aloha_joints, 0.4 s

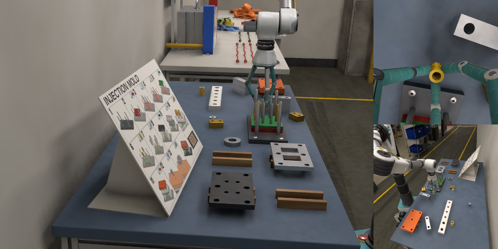R joints 80 65 -115 125 65 -66 -75, 418 -290 44, 0 0 -100, -78 62 0, 16, tips 0 -14 199, 13 8 199, -12 7 199. Torso joints 474. Base. Camera 1092 1216 532, -24 -91 -33, -97 25 1
[1.395, 1.139, -2.008, 2.190, 1.129, -1.146, -1.306, 0.09, 0.000, -0.014, 0.199, 0.013, 0.008, 0.199, -0.012, 0.007, 0.199, 0.474, 0.000, 0.000, 0.000]

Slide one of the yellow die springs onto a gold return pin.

[1.545, 1.067, -1.930, 2.315, 1.291, -1.302, -1.235, 0.01, 0.000, -0.007, 0.197, 0.003, 0.002, 0.196, -0.002, 0.001, 0.196, 0.473, 0.000, 0.000, 0.000]
